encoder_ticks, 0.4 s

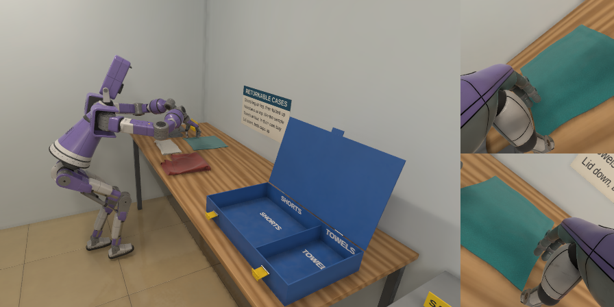R joints 114 32 -72 87 52 -79 52, 658 -109 106, -1 0 -100, 100 2 -1, 57, tips 15 11 124, 21 83 126, 4 83 126, -13 83 121. L joints 110 26 -65 84 47 -82 48, 665 84 107, 0 0 -100, -100 5 0, 57, tips 15 -11 124, 21 -83 125, 4 -83 126, -13 -83 121. Torso joints 319. Base. Camera -114 -2001 789, 47 80 -37, 87 -48 6
3342,2411,1228,3038,2643,1150,2636,57,15,11,124,21,83,126,4,83,126,-13,83,121,3294,2349,1308,3007,2582,1116,2593,57,15,-11,124,21,-83,125,4,-83,126,-13,-83,121,319,0,0,2048

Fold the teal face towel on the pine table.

3343,2414,1229,3046,2643,1147,2640,57,15,11,124,21,83,126,4,83,126,-13,84,121,3294,2352,1308,3015,2582,1112,2597,58,15,-10,124,21,-83,125,4,-83,126,-13,-84,121,319,96,2,2039
